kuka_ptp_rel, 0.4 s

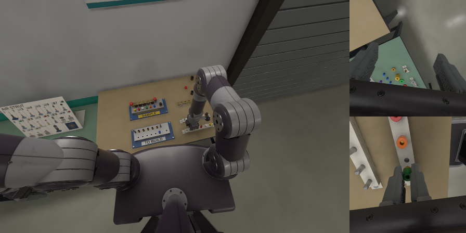R joints -8 30 56 94 -7 0 -84, 332 -152 57, 0 0 -100, -99 -14 0, 15. L joints 91 8 13 124 0 36 -28, 57 483 309, 0 -1 -100, -89 45 -1, 94. Torso joints 866. Base. Camera 5 -6 872, 46 -4 -89, -9 -100 0

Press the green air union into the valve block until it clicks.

R: PTP_REL {A1 -20.64, A2 -1.28, A3 -5.54, A4 0.43, A5 7.34, A6 6.36, A7 13.30}
R: GRIP(0.0)
L: PTP_REL {A1 -0.01, A2 -0.25, A3 0.08, A4 0.10, A5 -0.01, A6 0.03, A7 0.02}
